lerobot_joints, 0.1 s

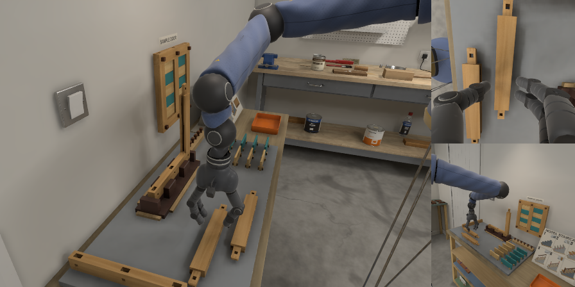R joints 78 16 -104 100 -74 -16 173, 648 52 83, 2 1 -100, 100 0 2, 49, tips 0 -37 177, 15 35 178, -15 35 178. Torso joints 881. Base. Camera 492 643 637, 23 -85 -46, -96 -28 4
{"j1.pos": 77.8, "j2.pos": 16.3, "j3.pos": -104.4, "j4.pos": 99.9, "j5.pos": -74.0, "j6.pos": -15.8, "j7.pos": 173.1, "grip.pos": 32, "thumb_x.pos": 0.0, "thumb_y.pos": -36.7, "thumb_z.pos": 176.7, "index_x.pos": 15.2, "index_y.pos": 35.3, "index_z.pos": 178.5, "middle_x.pos": -15.2, "middle_y.pos": 35.1, "middle_z.pos": 178.4, "t1.pos": 880.9, "forward.pos": 0.0, "left.pos": 0.0, "turn_left.pos": 0.0}

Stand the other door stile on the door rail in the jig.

{"j1.pos": 77.0, "j2.pos": 15.8, "j3.pos": -104.8, "j4.pos": 98.9, "j5.pos": -73.6, "j6.pos": -16.6, "j7.pos": 172.5, "grip.pos": 32, "thumb_x.pos": 0.0, "thumb_y.pos": -36.6, "thumb_z.pos": 176.8, "index_x.pos": 15.2, "index_y.pos": 34.9, "index_z.pos": 177.8, "middle_x.pos": -15.2, "middle_y.pos": 35.3, "middle_z.pos": 178.4, "t1.pos": 880.9, "forward.pos": 0.0, "left.pos": -0.1, "turn_left.pos": 0.0}
